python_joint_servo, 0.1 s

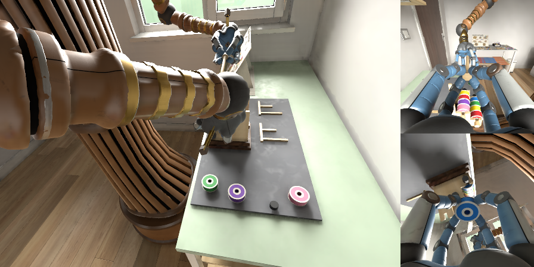R joints 75 77 -131 116 106 -41 -93, 420 -192 210, -14 67 -73, -37 65 66, 52, tips 0 -33 179, 34 0 179, 0 38 179, -37 0 178. L joints -86 -42 57 111 126 -58 40, 440 34 339, -4 -100 -2, -71 2 71, 16, tips 0 17 178, 18 0 179, 0 -18 178, -18 0 179. Torso joints 541. Base. Camera 470 -690 602, -17 73 -66, 99 13 -11
right.servo_j([1.306, 1.347, -2.282, 2.029, 1.857, -0.710, -1.623])
right.gripper.move(0.052)
right.move_thumb(0.000, -0.033, 0.179)
right.move_index(0.034, 0.000, 0.179)
right.move_middle(0.000, 0.038, 0.179)
right.move_ring(-0.037, 0.000, 0.178)
left.servo_j([-1.508, -0.734, 1.002, 1.929, 2.196, -1.019, 0.703])
left.gripper.move(0.016)
left.move_thumb(0.000, 0.017, 0.178)
left.move_index(0.018, 0.000, 0.179)
left.move_middle(0.000, -0.018, 0.178)
left.move_ring(-0.018, 0.000, 0.179)
torso.move(0.541)
base.move(0.000, 0.000, 0.000)

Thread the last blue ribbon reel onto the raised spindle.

right.servo_j([1.442, 1.244, -2.221, 1.971, 2.062, -0.836, -1.794])
right.gripper.move(0.038)
right.move_thumb(0.000, -0.021, 0.174)
right.move_index(0.017, 0.000, 0.171)
right.move_middle(0.000, 0.019, 0.171)
right.move_ring(-0.021, 0.000, 0.171)
left.servo_j([-1.509, -0.733, 1.003, 1.927, 2.197, -1.020, 0.703])
left.gripper.move(0.001)
left.move_thumb(0.000, 0.002, 0.169)
left.move_index(-0.006, 0.001, 0.165)
left.move_middle(0.000, 0.005, 0.164)
left.move_ring(0.005, 0.001, 0.165)
